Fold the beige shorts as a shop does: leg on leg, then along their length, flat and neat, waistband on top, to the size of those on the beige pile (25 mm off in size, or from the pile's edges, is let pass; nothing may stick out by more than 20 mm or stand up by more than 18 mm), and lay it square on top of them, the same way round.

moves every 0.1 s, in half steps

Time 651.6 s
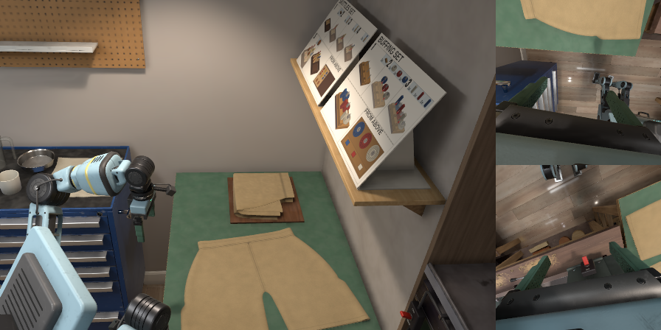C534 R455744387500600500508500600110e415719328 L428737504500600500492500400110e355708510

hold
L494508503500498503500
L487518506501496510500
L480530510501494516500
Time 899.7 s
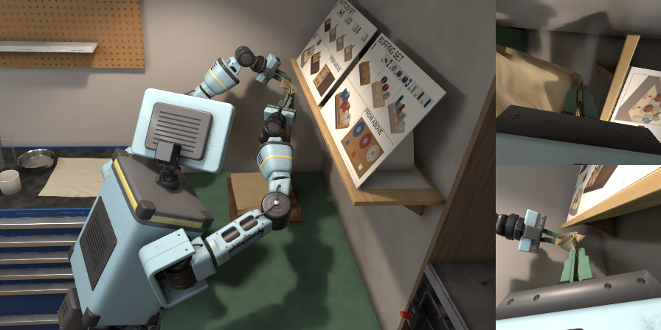C534 R546678629537480590593501462005e529719507 L548679669586549512550413500008e447700637

R499500501
hold
hold
hold
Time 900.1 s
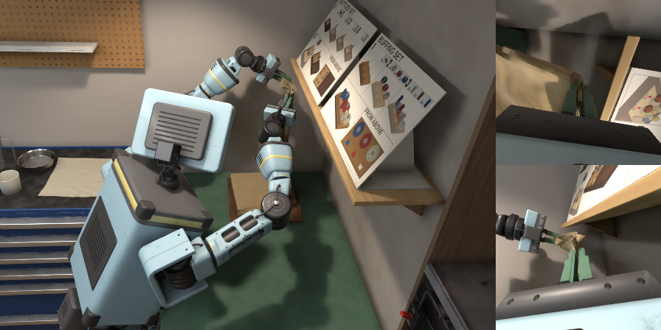C534 R546679629537480590593501462005e529719507 L548679669586549512550413500008e446700638

hold
hold
hold
hold
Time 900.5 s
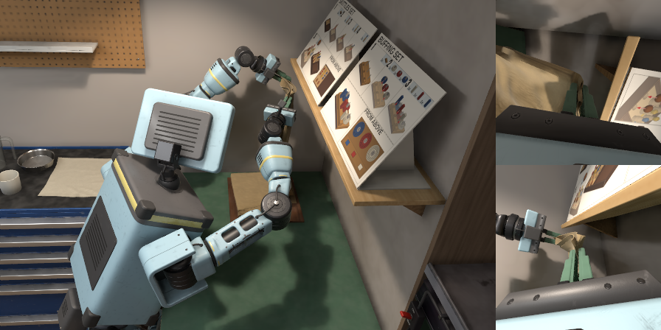C534 R546679629537480591593501462005e529719507 L548679669586549512550413500008e446700638

R500498500500500497500
hold
hold
hold
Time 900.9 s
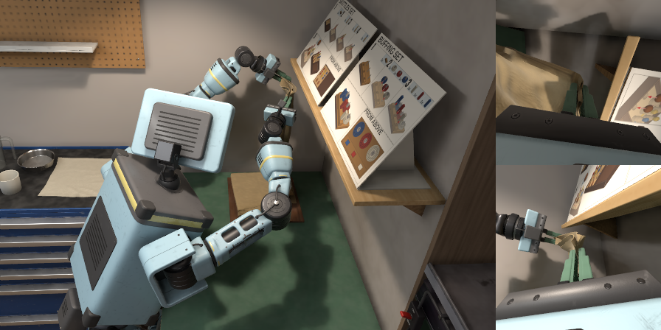C534 R546679629537479591593500462005e529719507 L548679669586549512550413500008e446700638

hold
R499500499
hold
R501500499 L501500499
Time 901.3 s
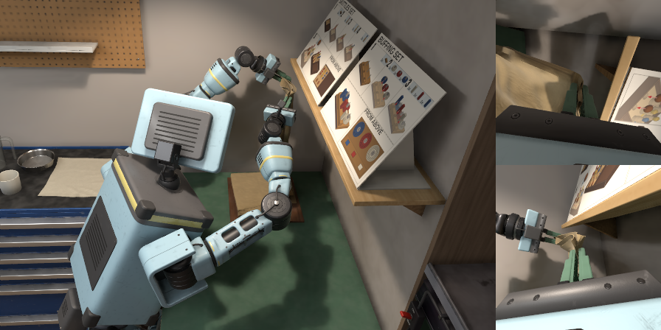C534 R546679629537479591593500462005e529719507 L548679669586549512550413500008e446700638

R506504500 L504504499
R510506499 L510506499
R511508498499500501500 L510508499
R510508499 L510508499
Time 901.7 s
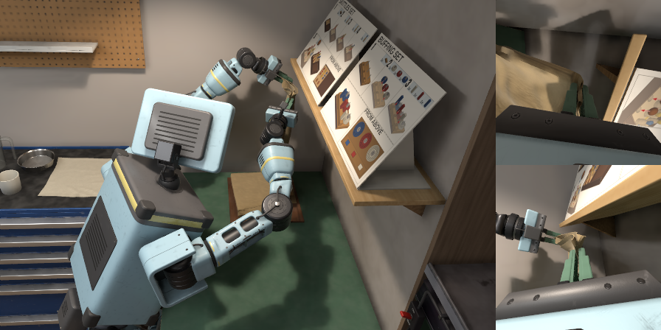C534 R548680628537480591593500462005e530719507 L550681669586549512550413500008e448701637

R507508499 L507508499501500501500
R506510500 L504508499500500503500
R504510499 L504508499
R501510499497500500500 L501510499
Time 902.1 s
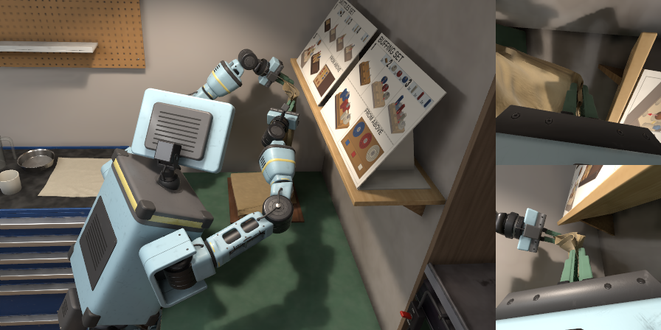C534 R549682628537480591593500462005e530721506 L551682668585551512551414500008e449701636

R497510500 L499512499500500503500
R493510501 L493512501
R489512499499500501500 L490512501500500506500
R484512501 L484512501500500506500
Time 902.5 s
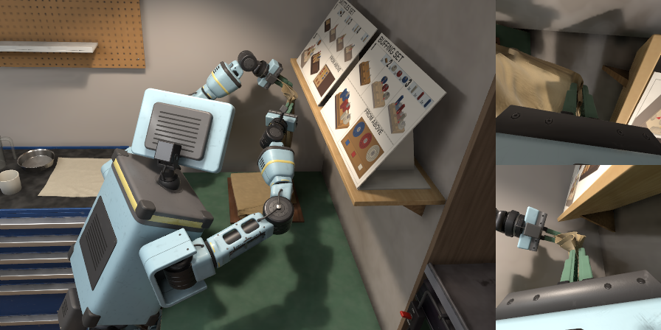C534 R547685628537482591593500462005e531722506 L550685669584553512554416500008e448702638

R482512501497500500500 L480512499500500506500
R479512500497500500500e500496500 L477514502500500506500
R479512498497500503500 L479514500501500507500
R479512498496500504500 L479512498501500507500
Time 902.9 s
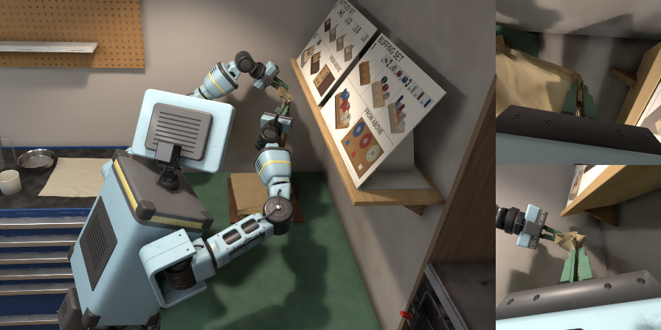C534 R543688628537485592593501462005e531722506 L545688668581557512558418499008e444704641

R479510498497500506500 L477510499500500508500
R476512500497498506500 L476514500498500510500e481496509
R476512500497498506500 L476514500501500510500
R475514499498498507500 L473514500501500510500
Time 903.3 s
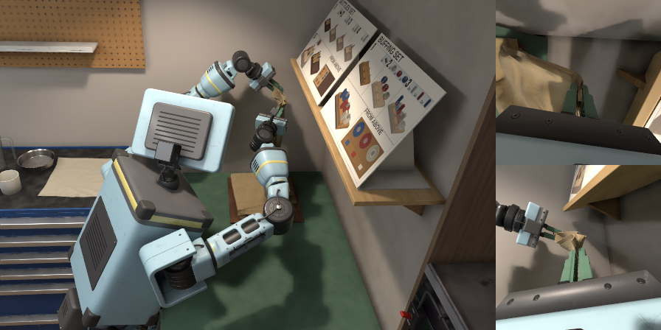C534 R538691628537489592593504463005e531722506 L540691668577563512563423499008e441704644

R475516499497498508500 L475516499499500511500
R475514499497498508500 L473516500499500511500
R473516500497498511500 L472518499499500511500
R470520500499498514500 L472520499499500511500
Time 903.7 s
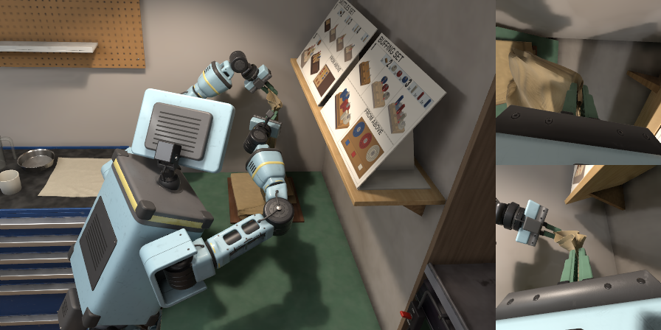C534 R532694628536494593593511465005e531724506 L534695668571569512569428500008e438705646

R470522500499498514500 L472522501499500511500
R472524501498498515500e498508504 L472524501499500511500
R473524500498500515500e497508506 L470528500501500513500
R470526500498500515500e497512508 L470528500501500513500
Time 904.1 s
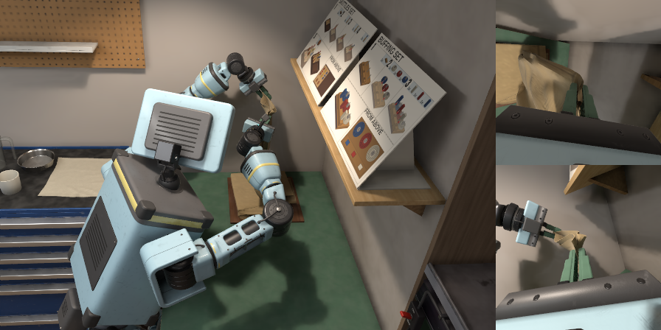C534 R526700628536499593591521465005e531726508 L528701668565575512576435499008e434707648

R470528500499498517500e498516507 L470528500499500511500
R470528500501498516500 L472530501499500511500
R470528500499500514500 L472530501499500511500
R470528500498500515500 L470528500501500513500
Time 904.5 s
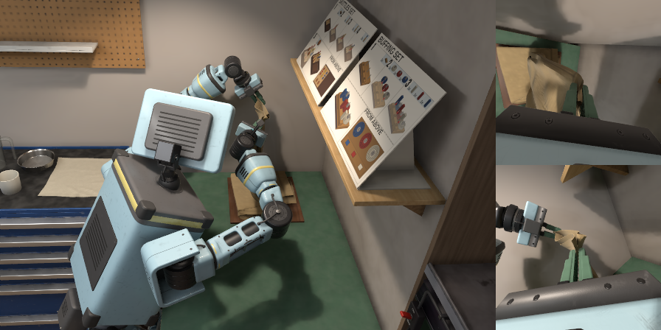C534 R519706628535503594589531466005e530730510 L521707668558580512581441499008e430709651

R472528499498498515500 L470528500501500513500
R472526499499498514500 L470528500499500511500
R473526500499498514500 L473526500499500511500
R473526500498500515500 L474526502499500511500
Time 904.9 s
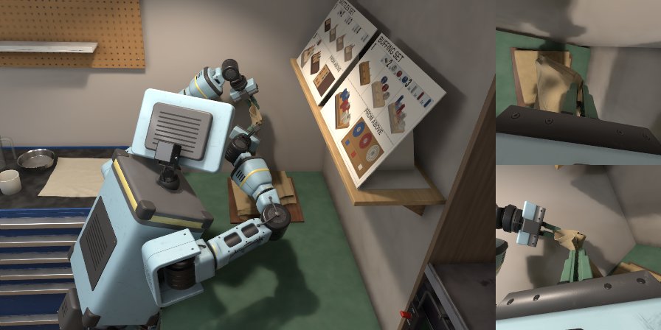C534 R514712628533508594585541467005e529735512 L515713668551585512586448499008e426712653

R476524500498500515500 L474526502499500511500
R476524500499500517500 L473526500501500510500
R476524500499502517500e494512508 L475524499500500508500
R475524499498502515500 L476522500500498508500
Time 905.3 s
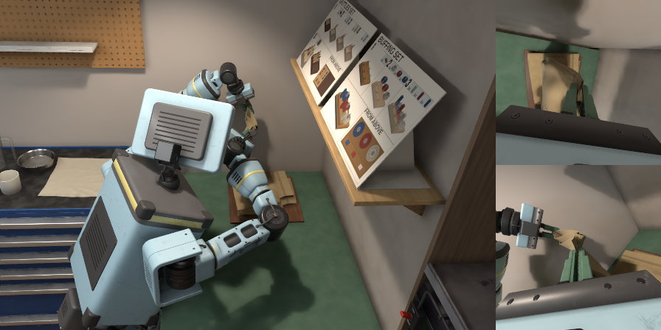C534 R509717628533512594580549466005e527738515 L510718668546588512589454499008e423714655

R476522500498500515500 L477522502500498508500
R477522499498500515500 L479522500500500508500
R480520499498502515500 L479522500500500508500
R479520500499502514500 L479522500500500508500e484502503
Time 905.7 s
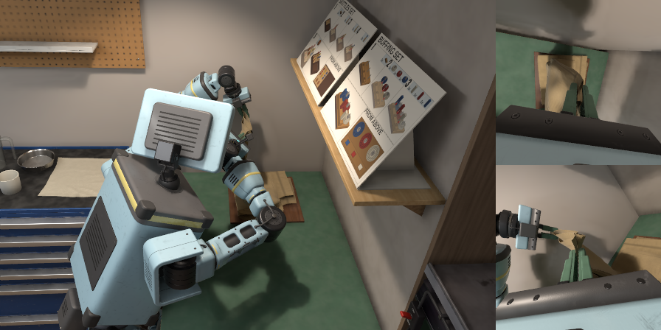C534 R504722628532518593573559464005e526741517 L505724669539591512592461500008e420716656

R479520500498500513500 L480520499501500507500
R480520499498500513500 L480518499501500507500
R482518498499502514500 L482518501501500507500
R483518499498502513500 L482518501500500508500
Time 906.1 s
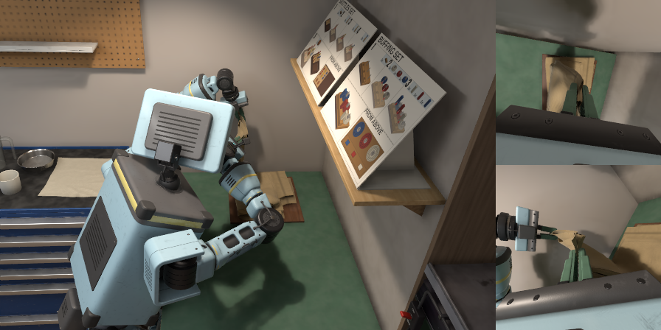C534 R500726628530521593567564463005e524745519 L501727668535593512594465499008e417717657

R484516501499500511500 L484518501
R484514501499500511500e496506504 L484516501500500506500
R484514501499500511500e499498501 L484516501500500506500
R486514499498500510500e501496499 L486514499500500506500
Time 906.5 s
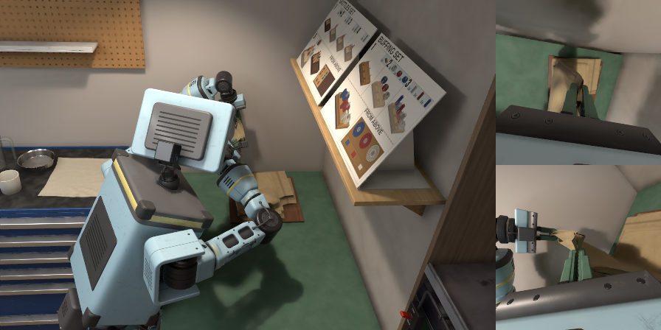C534 R496730629528525593561570463005e523746520 L497731669530595512595470499008e415718658

R487514498498500510500e501494499 L487514501500500506500
R489512499498502510500e501496499 L489512499500500506500
R489512499500502508500e499502501 L489510499501500504500
R490510498500500506500 L492510500501500504500
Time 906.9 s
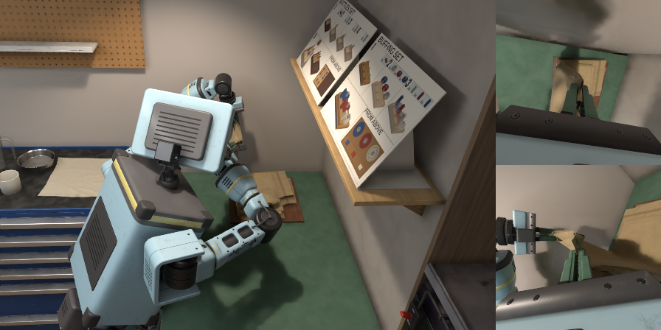C534 R494733629527527592556573462005e523745520 L495734669527596512596473499008e414719658

R494504500 L494504500
hold
hold
hold
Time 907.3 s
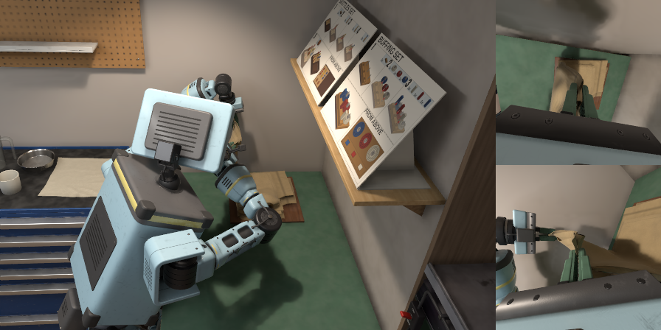C534 R493733629527527592556574462005e522746521 L494734668526596512597474499008e414719658

hold
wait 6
R510500502500500503500 L507502502
R521502502500502506500 L514504504500498500500
R527504503500502506500 L517506504
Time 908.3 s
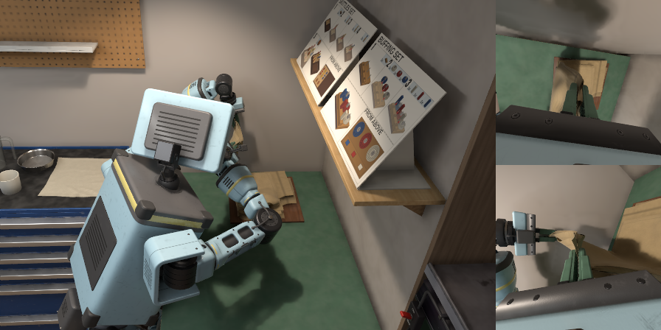C534 R495733629527528592555574461005e523746520 L496735669526596512597474500008e415719658

R528504504500500506500 L517508504
R529504506498500507500 L515508505500498500500
R529504506500502508500 L517508504
R532506506501502507500 L520510504501498501500
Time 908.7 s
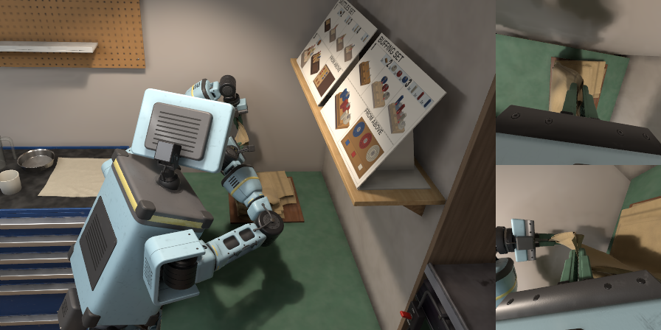C534 R502734630526530592551577461005e524748518 L499737670526596512597474501008e418719658

R534508504500502506500 L521510502500498503500
R535508506498502507500e509500489 L522510504
R534508507500500508500e508500490 L522512504500498500500
R535508506500502508500e506504492 L522514504501496501500
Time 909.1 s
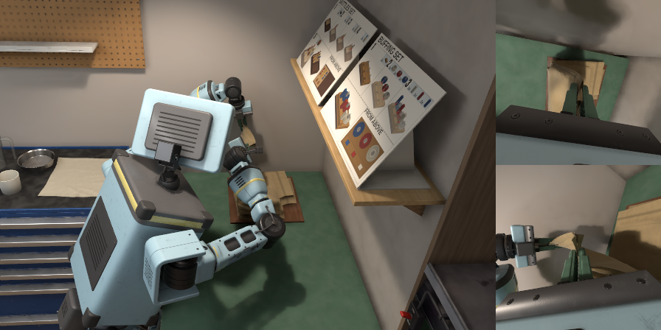C534 R509736631525532591546579460005e526748516 L504739671524596513597476503008e422720657

R537510505500502508500e505508493 L524512503
R537512505500502508500e505508493 L527514503500498500500
R535512506501502510500e505506493 L527514506500498500500
R535514506499502511500 L527516506501498501500
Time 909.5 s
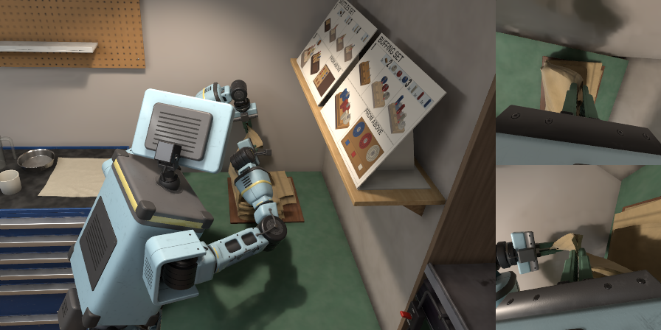C534 R517739633524533591541582459005e527750515 L510742671523596513597476505008e428720655

R536514507498502510500 L528516504501496501500
R535516506498504510500 L530518503
R534518504498506510500 L530520503500498500500
R534520504498506510500 L528522504
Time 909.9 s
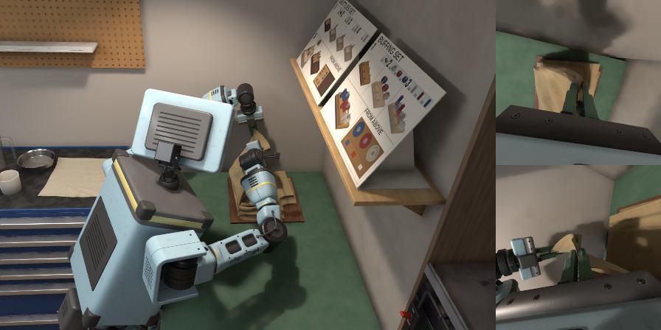C534 R525742634524537590533584457005e527751514 L516746672522597514597477507008e434721653

R534520504498506510500 L528522504500498500500e522502491
R532524506497506511500 L529524506e523502490
R532526506497506511500 L528526504499498499500e522502491
R531528504497506511500 L527530506500496500500e522512491
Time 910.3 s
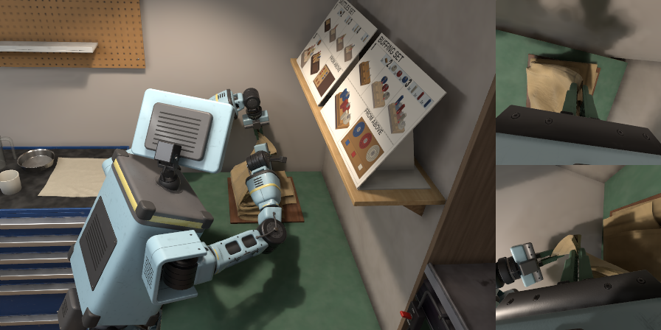C534 R532748635525540588525585454005e526753515 L522752673521597514597477508008e439722651

R530526503497506511500 L528526504e526510490
R528528504497506511500 L527530503500498500500
R528530504498506510500 L525530504500498500500
R525530504497506508500 L521530505501498499500
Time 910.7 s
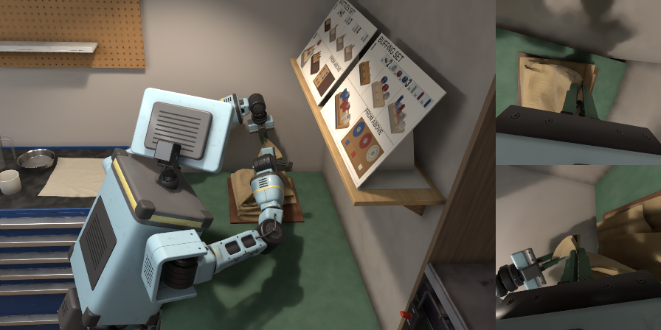C534 R538753636525544586517586451005e525754515 L527758674521597514597477510008e444724649

R525528504495508510500 L521526502500498497500
R524528503497508511500 L520528504500498497500
R524530503497508511500 L521530502500498497500
R522532504498506510500 L520530504
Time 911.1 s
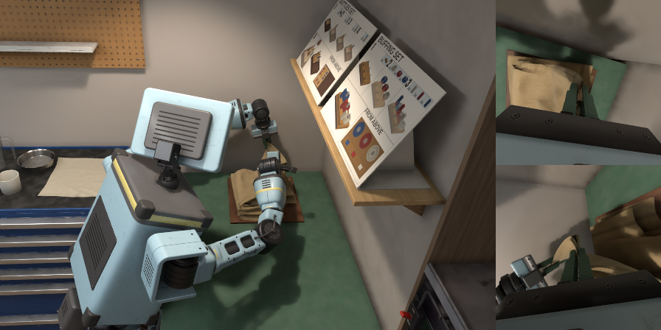C534 R544761637526549583506585448005e524755517 L532765675522596515596476512008e448727648

R520530504497506508500 L517528504501498499500
R518532502497508508500 L517528504501498499500
R517530501498508510500 L515528502500498497500
R517532501498508510500 L513528502
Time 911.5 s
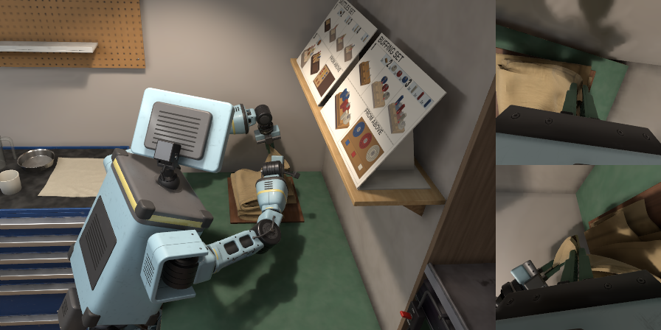C534 R548768638527552581498585447005e522757519 L536771676523596516596475513008e451730646

R515530502497506508500 L513526502500498497500
R513528502497506508500 L511528501
R513528502497506508500 L510526502
R511528501497506506500 L510524502
